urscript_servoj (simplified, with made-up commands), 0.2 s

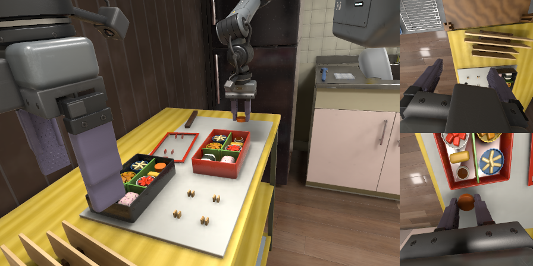R joints 88 51 -116 129 -69 -18 -98, 316 -231 956, 0 0 -100, 99 -12 0, 33. L joints 142 64 -144 112 -78 17 -165, 420 420 1151, 0 0 -100, 90 -43 0, 94. Torso joints 685. Base. Camera 244 593 1279, 24 -88 -41, -97 -23 -8
right: servoj([1.5415, 0.8903, -2.0273, 2.2581, -1.2057, -0.3106, -1.7061])
right: rq_move(166)
left: servoj([2.4740, 1.1132, -2.5051, 1.9538, -1.3613, 0.2941, -2.8879])
left: rq_move(0)
set_torso([0.685])
set_base([0.000, 0.000, 0.0000])

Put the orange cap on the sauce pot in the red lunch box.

right: servoj([1.5203, 0.7801, -2.0018, 2.2315, -1.2164, -0.3064, -1.6171])
right: rq_move(174)
left: servoj([2.4738, 1.1145, -2.5049, 1.9544, -1.3600, 0.2941, -2.8879])
